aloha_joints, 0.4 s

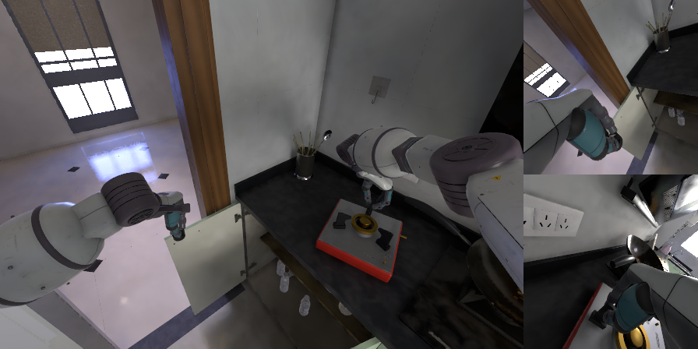R joints 97 19 -127 40 -90 94 -42, 835 -391 925, -3 -5 -100, -46 -89 6, 3, tips 22 46 153, 29 69 154, 6 69 155. L joints 38 59 -34 130 34 -87 60, 568 286 1023, 0 -1 -100, -98 -18 0, 7, tips 21 -43 153, 30 -70 155, 6 -72 154. Torso joints 552. Base. Head 4 36. Camera 137 6 1548, 81 6 -59, 7 -100 0
[0.656, 1.024, -0.586, 2.268, 0.599, -1.520, 1.046, 0.06, 0.021, -0.043, 0.153, 0.030, -0.070, 0.155, 0.006, -0.072, 0.154, 1.699, 0.338, -2.210, 0.701, -1.564, 1.633, -0.736, 0.03, 0.022, 0.046, 0.153, 0.029, 0.069, 0.154, 0.006, 0.069, 0.155, 0.552, 0.000, 0.000, 0.000, 0.071, 0.630]

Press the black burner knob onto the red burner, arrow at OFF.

[0.658, 1.022, -0.587, 2.267, 0.598, -1.520, 1.046, 0.00, 0.024, -0.058, 0.148, 0.029, -0.058, 0.151, 0.006, -0.067, 0.153, 1.685, 0.330, -2.209, 0.680, -1.565, 1.627, -0.742, 0.00, 0.023, 0.057, 0.149, 0.029, 0.061, 0.151, 0.006, 0.065, 0.153, 0.553, 0.000, 0.000, 0.000, 0.072, 0.630]
